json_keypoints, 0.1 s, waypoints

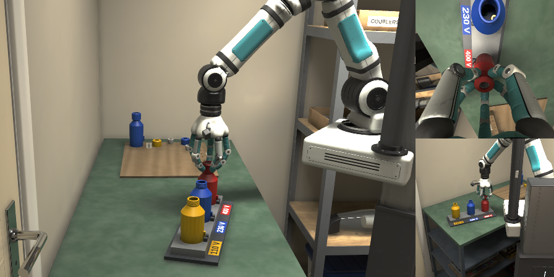R 398 336 148, 0 0 -100, 89 -45 0, 34, tips 0 -25 146, 23 -8 146, 14 20 146, -15 21 146, -24 -8 146. Base. Camera -265 1391 581, 51 -81 -27, -84 -55 4
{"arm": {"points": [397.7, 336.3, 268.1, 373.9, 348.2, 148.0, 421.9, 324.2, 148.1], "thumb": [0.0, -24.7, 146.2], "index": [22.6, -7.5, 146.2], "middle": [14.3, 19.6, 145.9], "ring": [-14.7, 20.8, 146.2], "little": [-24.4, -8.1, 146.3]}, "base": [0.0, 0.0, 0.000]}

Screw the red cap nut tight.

{"arm": {"points": [397.5, 336.6, 268.5, 387.2, 352.8, 148.5, 408.0, 320.1, 148.6], "thumb": [0.0, -14.5, 141.7], "index": [9.6, -3.0, 139.6], "middle": [5.9, 9.7, 139.8], "ring": [-7.2, 7.7, 139.8], "little": [-9.0, -4.0, 138.9]}, "base": [0.2, -0.3, 0.000]}
